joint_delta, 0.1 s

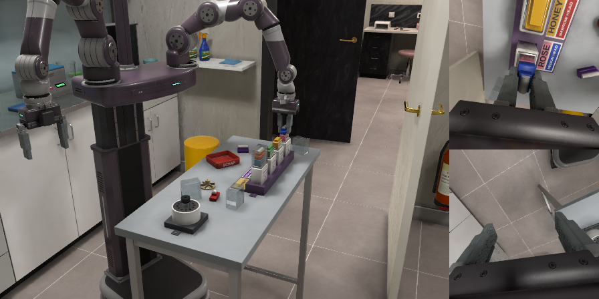R joints 59 18 32 100 0 30 -59, 244 -495 263, 0 0 -100, 0 100 0, 94. L joints 25 52 17 88 0 23 82, 443 368 136, 0 0 -100, -96 -29 0, 23. Torso joints 910. Base. Camera 1335 -963 696, -62 68 -38, 74 67 -1

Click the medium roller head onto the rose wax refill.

R497498499501498501504500 L501518502488504495495489 B500500500
